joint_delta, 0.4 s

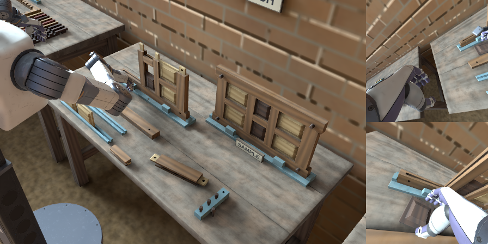R joints 45 3 -70 68 6 -80 95, 599 29 38, 6 11 -99, 88 -48 -1, 75, tips 14 -1 124, 21 88 125, 4 90 125, -12 91 122, -27 92 108. L joints 32 89 -41 127 56 -55 48, 459 371 254, 0 0 -100, -100 0 0, 40, tips 15 -19 124, 21 -74 125, 4 -74 126, -13 -75 122, -27 -77 109. Torso joints 740. Base. Camera -447 -1008 1098, 63 40 -66, 55 -84 1

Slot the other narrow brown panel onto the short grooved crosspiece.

R493493495476491518506502t501501501i500507500m500505500r500506500l500505498 L501493501494502496495499t500500500i500500500m500500500r500500500l500500500 B500500500
